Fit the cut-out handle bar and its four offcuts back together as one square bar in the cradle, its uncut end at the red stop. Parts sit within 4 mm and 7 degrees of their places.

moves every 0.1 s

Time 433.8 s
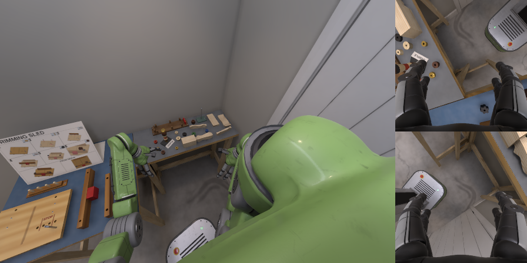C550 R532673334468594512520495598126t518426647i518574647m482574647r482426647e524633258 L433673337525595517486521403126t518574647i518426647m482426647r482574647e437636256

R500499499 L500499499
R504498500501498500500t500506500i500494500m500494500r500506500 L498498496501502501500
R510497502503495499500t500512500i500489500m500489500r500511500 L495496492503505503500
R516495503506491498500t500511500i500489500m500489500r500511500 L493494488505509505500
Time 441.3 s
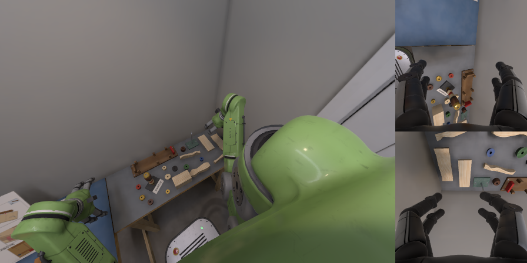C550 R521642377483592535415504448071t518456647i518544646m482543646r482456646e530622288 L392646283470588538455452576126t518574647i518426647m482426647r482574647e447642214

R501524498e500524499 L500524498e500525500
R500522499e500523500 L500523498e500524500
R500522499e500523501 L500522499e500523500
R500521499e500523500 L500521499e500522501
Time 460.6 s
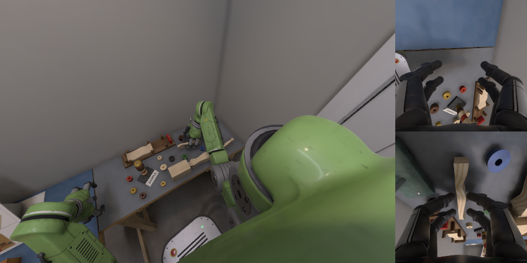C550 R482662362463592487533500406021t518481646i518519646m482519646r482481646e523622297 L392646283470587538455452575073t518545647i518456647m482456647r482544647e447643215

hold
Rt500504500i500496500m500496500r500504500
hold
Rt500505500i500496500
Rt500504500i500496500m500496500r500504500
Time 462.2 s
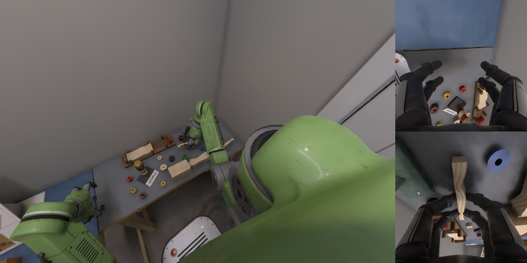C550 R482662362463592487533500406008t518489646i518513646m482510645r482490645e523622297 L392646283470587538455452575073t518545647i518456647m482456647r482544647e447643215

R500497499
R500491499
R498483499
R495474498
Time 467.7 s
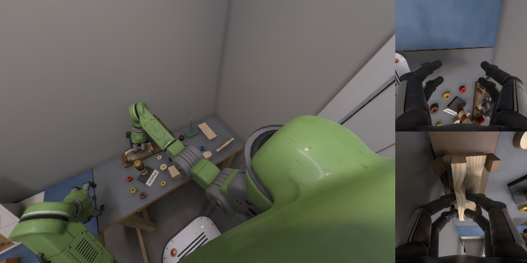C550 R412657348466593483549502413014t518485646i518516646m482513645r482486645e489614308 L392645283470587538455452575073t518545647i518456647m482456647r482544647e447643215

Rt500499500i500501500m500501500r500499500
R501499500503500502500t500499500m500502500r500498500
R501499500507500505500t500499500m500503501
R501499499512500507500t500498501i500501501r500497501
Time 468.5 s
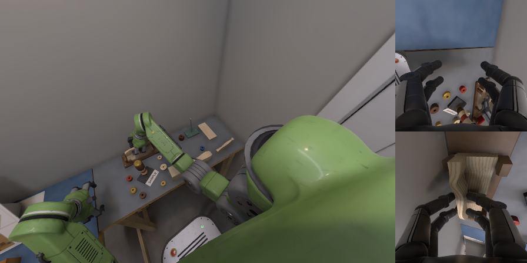C550 R411655350451586508546534418018t518483646i518517647m482517646r482483646e497624298 L392645283470587538455452575073t518545647i518456647m482456647r482544647e447643215

R500499501512500507500
R500499501508500505500
hold
Rt500498500i500503499m500503500r500497500
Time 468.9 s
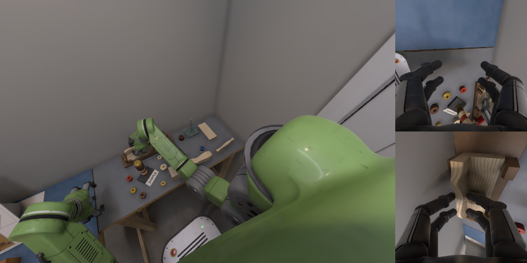C550 R411655351446583516544544422019t518483646i518517647m482517646r482483646e501628294 L392645283470587538455452575073t518545647i518456647m482456647r482544647e447643216

hold
R501497499t500498500i500503500
R502493498
R502487498
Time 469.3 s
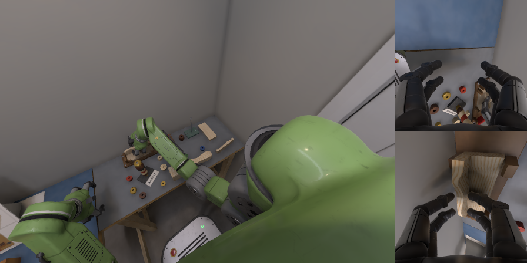C550 R411654350446582516544544422024t518480646i518520646m482520646r482480646e501628294 L392645283470587538455452575073t518545647i518456647m482456647r482544647e447643215

R502482498i500500501
R504478499t500498500i500502500m500503500r500497500
R510476502500499499500
R522479506501499498500t500498500r500498500
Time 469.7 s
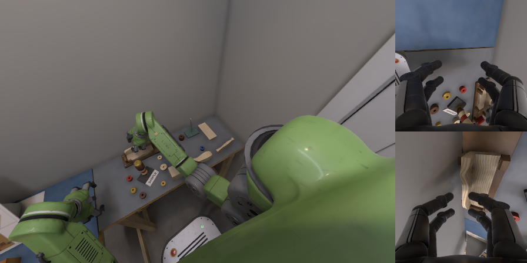C550 R414645351446583516544544422027t518478646i518522647m482522646r482478647e501626295 L392645283470587538455452575073t518545647i518456647m482456647r482544647e447643215

R538484510502500497500
R549491514503500496500
R554495515503499496500
R556497515503499496500e524499494
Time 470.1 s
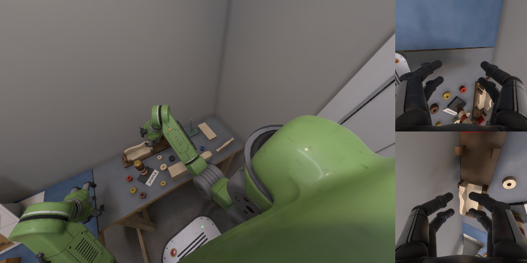C550 R430641356449584519546545424029t518478646i518522647m482523646r482478647e508626294 L392645283470587538455452575073t518545647i518456647m482456647r482544647e447643215

R556499515503500496500
R556500514503500495500
R556501513503500494500
R556501512503500494500
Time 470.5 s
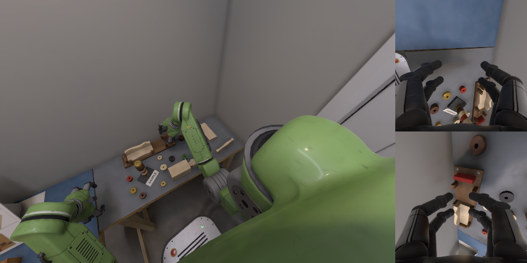C550 R453642362454586523549546426029t518478646i518522647m482523646r482478647e517626290 L392646283470587538455452575073t518545647i518456647m482456647r482544647e447643215

R557503511501500494500
R557503510500500493500
R557504508499500492500
R556505506498500492500
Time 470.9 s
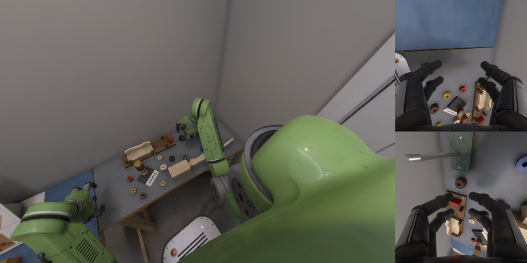C550 R479643366462590523554541426029t518478646i518522647m482523646r482478647e523625288 L392646283470587538455452575073t518545647i518456647m482456647r482544647e447643215

R557505504497500491500
R557505501497500490500
R557504499496500490500
R556503497495500490500
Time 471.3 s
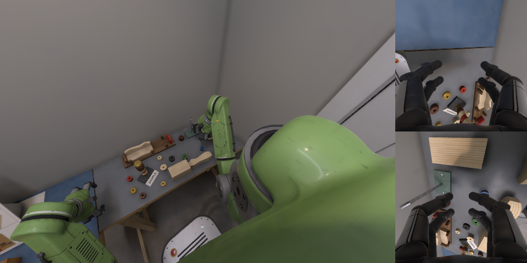C550 R502645367474595519558531425029t518478646i518522647m482523646r482478647e527621287 L392646283470587538455452575073t518545647i518456647m482456647r482544647e447643215

R556503495494500490500
R555503493494499489500e507492503
R555503491494499489500e506494504 Le499502501
R552504492494499490500e506496503
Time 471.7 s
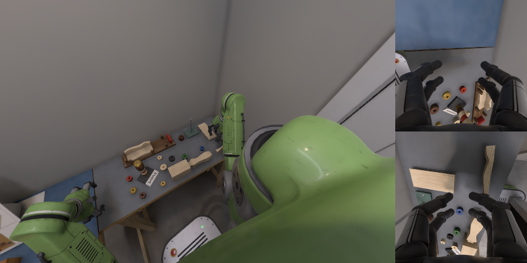C550 R522646365485598512562519424029t518478646i518522647m482523646r482478647e530617287 L392646283470587538455452575073t518545647i518456647m482456647r482544647e446643215

R546507492495500492500
R536511493497500494500
R524514494498500496500
R513513496
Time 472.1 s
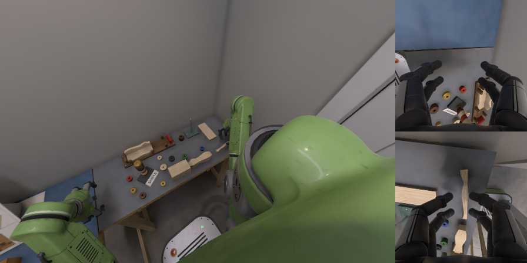C550 R538651362493600507563510423029t518478646i518522647m482523646r482478647e531617287 L392646283470587538455452575073t518545647i518456647m482456647r482544647e446643216

R506509499
R502505499500500499500
R500502499
hold
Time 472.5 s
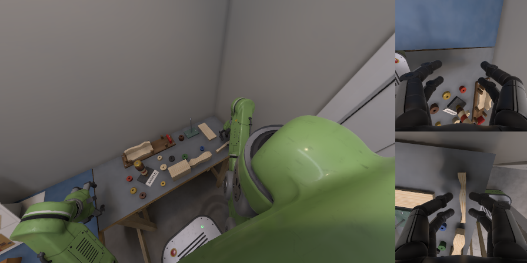C550 R539653362494600507563509423029t518478646i518522647m482523646r482478647e532619287 L392646283470587538455452575073t518545647i518456647m482456647r482544647e446643215

R500500499
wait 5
R500499498
hold
hold
hold
R500505498498500498500t500501500i500499500m500499500r500501500
R499510498496500496500t500505499i500493498m500493499r500507498
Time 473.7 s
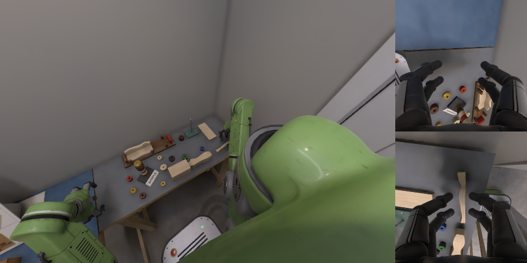C550 R539654362495600506563508423028t518478646i518522647m482522646r482478647e531619287 L392646283470587538455452575073t518545647i518456647m482456647r482544647e446643216

R499514498495500496500t500502500i500498500m500499500r500502500
R499513499496500497500t500504499i500494499m500495499r500506499
R500511499t500510496i500486495m500486495r500514495
R500507499t500501500i500498500m500497500r500502500
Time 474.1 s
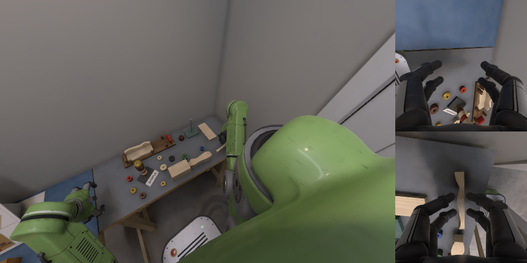C550 R539660361499600500564500423013t518485645i518514645m482515645r482486645e531620288 L392646283470587538455452575073t518545647i518456647m482456647r482544647e446643215

R501503499t500496502i500505502m500504502r500495502
Rt500494503i500509503m500508503r500491503
R500500499t500497501i500505501m500505501r500495501
Rt500502500i500498500m500498500r500502500
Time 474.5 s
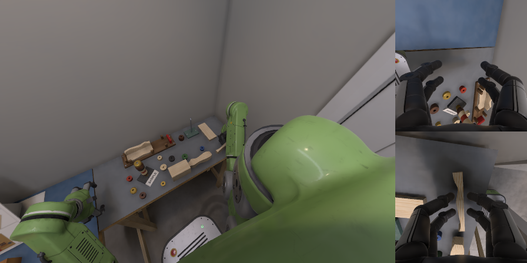C550 R539661361499600500564501423023t518481647i518519646m482519647r482480647e531621288 L392646283470587538455452575073t518545647i518456647m482456647r482544647e446643215

Rt500506500i500495500m500495500r500505500
hold
Rt500505500i500496500m500495500r500505500
Rt500505500i500495500m500495500r500505500
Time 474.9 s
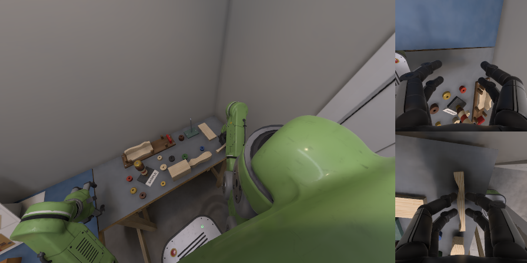C550 R539661361499600500564501423012t518487647i518515646m482515647r482485647e531621288 L392646283470587538455452575073t518545647i518456647m482456647r482544647e446643215

Rm500495500r500505500
Rt500505497i500492497m500493497r500507497
Rt500514493i500480490m500480490r500519490
Rt500518490i500474486m500475486r500524486
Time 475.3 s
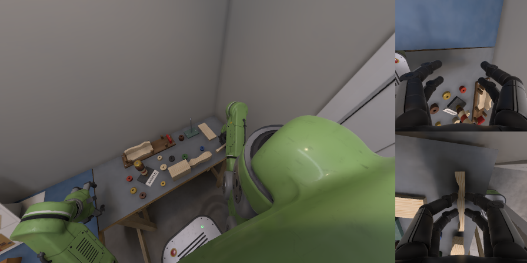C550 R539661361499600500564501423008t518489646i518513646m482512646r482489646e531621288 L392646283470587538455452575073t518545647i518456647m482456647r482544647e446643215

Rt500516492i500478488m500478488r500521489
hold
Rt500517492i500476488m500476488r500523489
Rt500517491i500475487m500476487r500524488
R501498499m500475487r500524487
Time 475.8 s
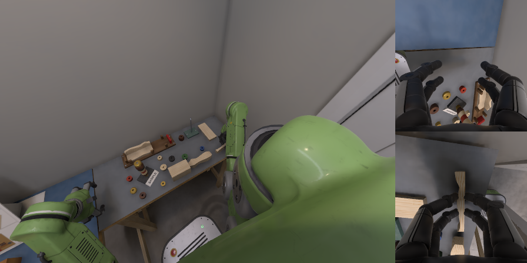C550 R539661361499600500564501423007t519489646i518512646m482511646r482489646e531621288 L392646283470587538455452575073t518545647i518456647m482456647r482544647e446643215

R501493499
R500487499
R496479500501500500500
R490473503502500501500
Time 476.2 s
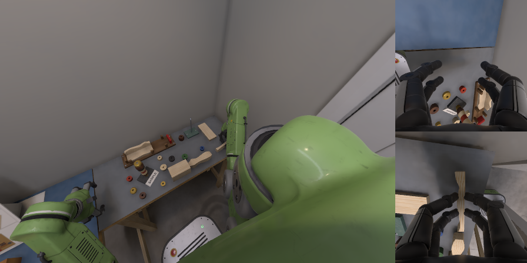C550 R538656361499600501564501423007t519489646i518512646m482511646r482489646e531618288 L392646283470587538455452575073t518545647i518456647m482456647r482544647e446643215

R477476508505501503500
R464483513509501505500
R455492512511501507500
R452496508512501508500e493522493
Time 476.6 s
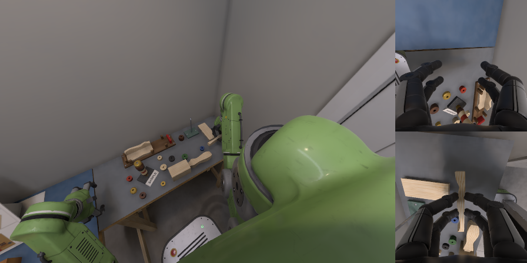C550 R525649366494599512562513423007t519489646i518512646m482511646r482489646e529619289 L392646283470587538455452575073t518545647i518456647m482456647r482544647e446643215

R451498502513502509500e494524488 Le501498499
R449498498513502509500
R448497495512501508500
R447498493510501507500
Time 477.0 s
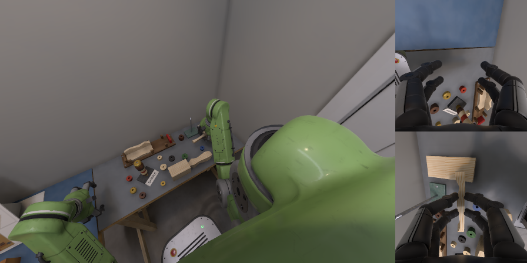C550 R504647367484594529558533425007t519489646i518512646m482511646r482489645e526628284 L392645283470588538455452576073t518545647i518456647m482456647r482544647e447642215

R445498491508501506500
R444498490506501505500
R444498488502502503500
R445497487499502501500t500518491i500474486m500475486
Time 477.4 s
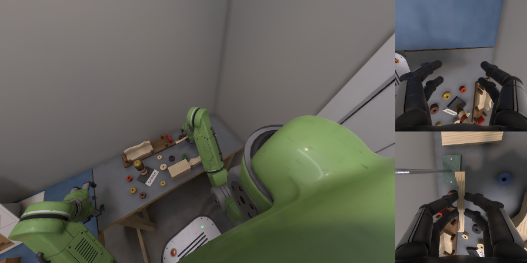C550 R481646364479591537554542427007t519489646i518512646m482511646r482489645e523632283 L392645283470588538455452576073t518545647i518456647m482456647r482544647e447642215

R445496486496501499500
R446496486494501497500
R447496485491501496500
R448496485489501495500
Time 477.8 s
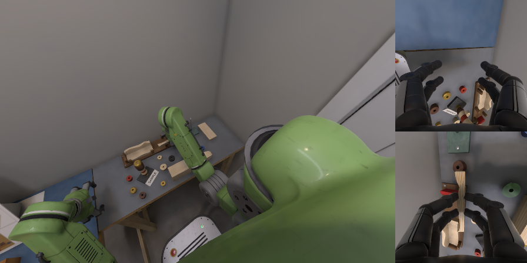C550 R458645358484594529554533423007t519489646i518512646m482511646r482489645e512627290 L392645283469587538455452575073t518545647i518456647m482456647r482544647e447642215

R450495484488501494500
R451495484488501493500
R452496484487502493500e461464517 Le500501500
R453498484487502494500
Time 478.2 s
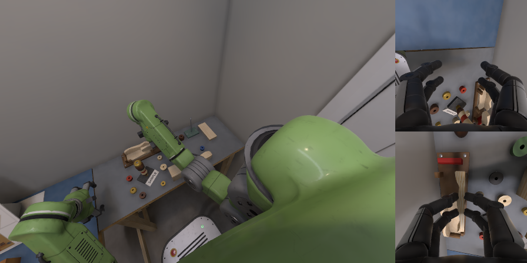C550 R438645351495599512555513417007t519489646i518512646m482511646r482489646e495614298 L392645283469587538455452575073t518545647i518456647m482456647r482544647e447642215

R458500485490501495500e466470513 Le499501501
R464503486493500496500e470481509
R474506489496500499500e479492506
R482508493498501500500
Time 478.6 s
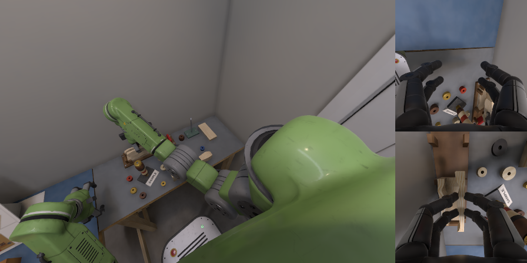C550 R423646345502600501554500416007t519489646i518512646m482511646r482489646e483605302 L392645283470587538455452575073t518545647i518456647m482456647r482544647e447643215

R491508497
R497505499500500501500
R501503500
R502501500
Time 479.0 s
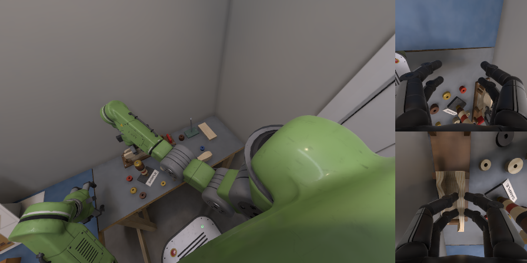C550 R420648344502600500554499416007t519489646i518512646m482511646r482489646e481606303 L392645283470587538455452575073t518545647i518456647m482456647r482544647e447643215

R502500500500500501500
hold
hold
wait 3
R502500499
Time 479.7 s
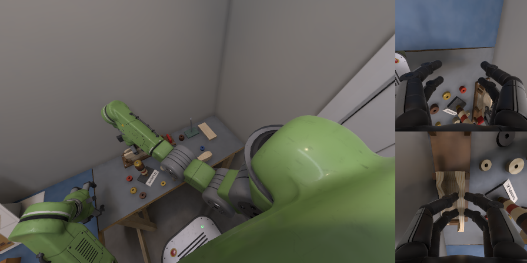C550 R420649344501600500554499416007t519489646i518512646m482511646r482489646e481606303 L392645283470587538455452575073t518545647i518456647m482456647r482544647e447643215

hold
hold
R501499500
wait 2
R501500500
R501502500501500501500
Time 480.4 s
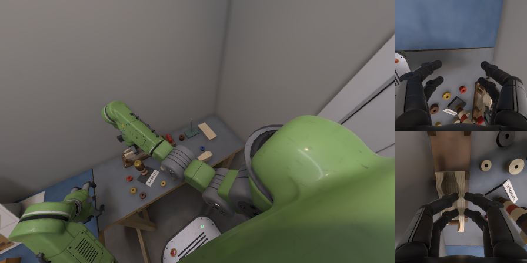C550 R420649344501600500554499416007t519489646i518512646m482511646r482489645e481606303 L392645283470587538455452575073t518545647i518456647m482456647r482544647e447643215

R500504500
R501505500
R501504500
R501505500
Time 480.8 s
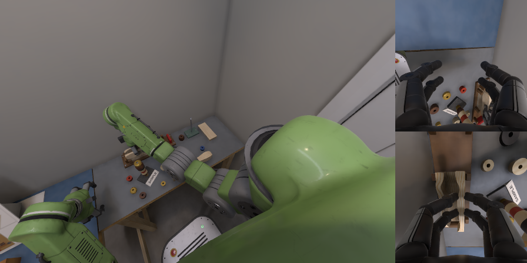C550 R420651345500600501554500416007t519489646i518512646m482511646r482489645e482608302 L392645283470587538455452575073t518545647i518456647m482456647r482544647e447643215

R501505499
R501505499
R501505499
R501505499
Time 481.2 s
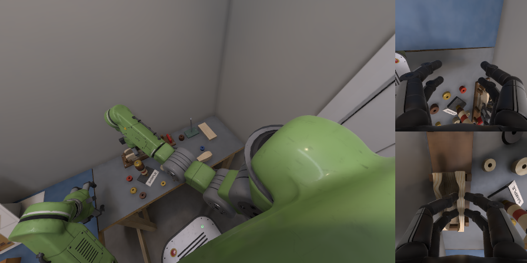C550 R420654345500600501554500416007t519489646i518512646m482511646r482489646e482610302 L392645283470587538455452575073t518545647i518456647m482456647r482544647e447643215

R501504498
R501503497
hold
R501500499
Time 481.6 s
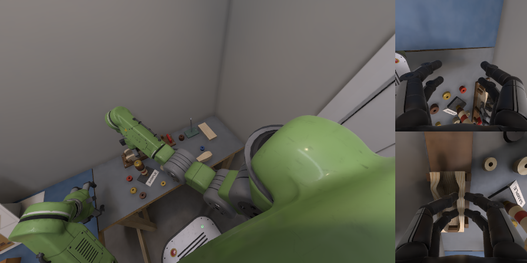C550 R420655344500600501554501416007t519489646i518512646m482511646r482489645e482611302 L392645283470587538455452575073t518545647i518456647m482456647r482544647e447643215

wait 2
R501500499t499513494i501480490m501481491r501519491
Rt500505498i500493497m500493497r500507497
Rt500499500i500501500m500501500r500499500
Rt500499500i500501500m500501500r500499500
Rt500499500i500501500m500501500r500499500
Rt500498500i500502500m500502500r500498500
hold
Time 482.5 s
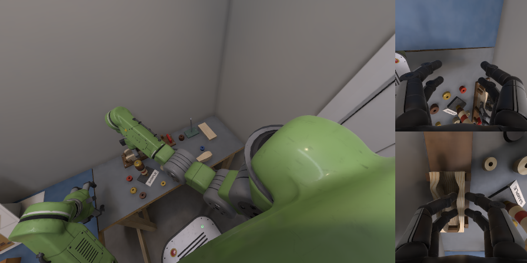C550 R420655344500600501554500416013t519486646i518515646m482514646r482486646e482611302 L392645283470587538455452575073t518545647i518456647m482456647r482544647e447643215

hold
Rt500499500m500501500r500499500
R501496500t500498500i500501500m500502500r500498500
R501494500e499499501 L502498500e501496499
R501490500 L505494500500500499500
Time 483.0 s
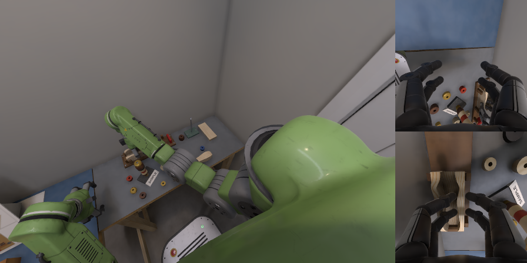C550 R420654344500600501554500416016t519484646i518516646m482516646r482484646e482611302 L392645283470587538455452575073t518545647i518456647m482456647r482544647e447643215

R501487499 L511490499
R501484499 L523490499501501497500
R500481499t500496500i500504500m500504500r500496500 L534492500502501495500
R496477497501502500500t500491500i500509500m500509500r500491500 L544494500504501493500
